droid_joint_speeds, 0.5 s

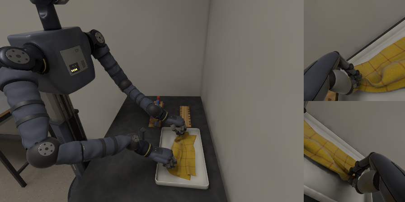R joints 40 30 -79 80 -10 -40 80, 596 -108 41, 29 5 -96, 94 18 29, 0, tips 18 42 123, 26 54 126, 7 51 124, -10 43 56, -22 41 51. L joints 22 11 -42 75 -25 -53 66, 614 116 43, 29 5 -96, -94 -18 -29, 0, tips 16 -37 124, 25 -46 124, 7 -46 124, -11 -43 56, -22 -41 51. Torso joints 823. Camera 714 -588 685, -31 81 -50, 95 32 -7

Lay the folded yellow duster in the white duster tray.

[-0.04, 0.00, -0.03, -0.03, -0.10, 0.03, 0.10, 1.00, 0.000, 0.000, 0.000, 0.000, 0.000, 0.000, 0.000, 0.000, 0.000, 0.000, 0.000, 0.000, 0.000, 0.000, 0.000, -0.03, -0.03, -0.01, -0.08, -0.08, 0.06, 0.07, 1.00, 0.000, 0.000, 0.000, 0.000, 0.000, 0.000, 0.000, 0.000, 0.000, 0.000, 0.000, 0.000, 0.000, 0.000, 0.000, -0.001]
